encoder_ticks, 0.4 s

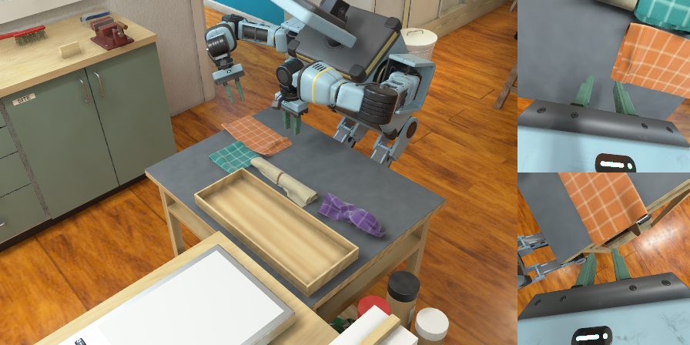R joints 118 80 -74 128 114 -74 -22, 402 -265 914, 6 50 -86, 94 -32 -12, 29. L joints 142 26 -91 112 -72 90 86, 424 65 942, 0 0 -100, -1 -100 0, 37. Torso joints 307. Base. Camera 1408 1125 1890, -48 -62 -62, -76 65 -6
3391,2962,1211,3507,3340,1205,1798,29,3662,2342,1013,3327,1232,3075,3025,37,307,0,0,2048

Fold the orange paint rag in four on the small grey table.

3347,3019,1207,3451,3460,1276,1782,29,3683,2414,1036,3329,1259,3119,2968,40,307,0,0,2048
